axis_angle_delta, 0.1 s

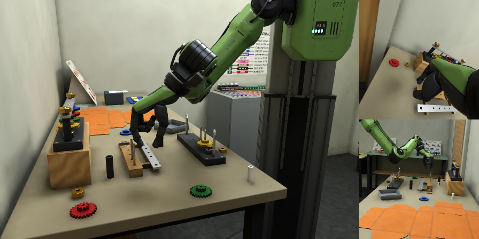R 441 -461 111, 0 -5 -100, 12 -99 5, 10, tips 15 29 124, 15 65 125, 7 43 74, -10 40 66. Base. Camera 1004 -291 312, -96 -16 -24, -17 99 0

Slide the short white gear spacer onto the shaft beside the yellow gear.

position: 0.0 0.0 0.0; rotation: -0.71 -0.24 -0.67 0.1; gripper: 0.9; thumb: 0.0 0.0 0.0; index: 0.0 0.0 0.0; middle: 0.0 0.0 0.0; ring: 0.0 0.0 0.0
base: 0.0 0.0 -5.6
